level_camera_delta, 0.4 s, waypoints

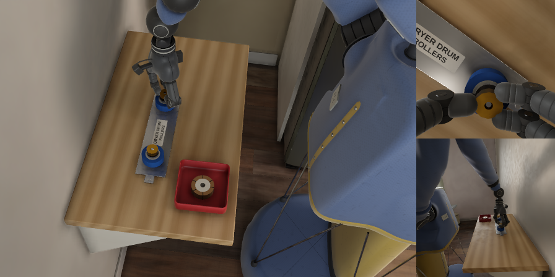R -67 916 801, 1 100 0, -44 1 90, 15, tips 0 -19 157, 15 18 158, -15 18 158. Base. Camera 968, 5 81 58, 100 -6 0

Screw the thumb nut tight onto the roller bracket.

R497499501501592500486t500522487i500482492m500483493 B500500500
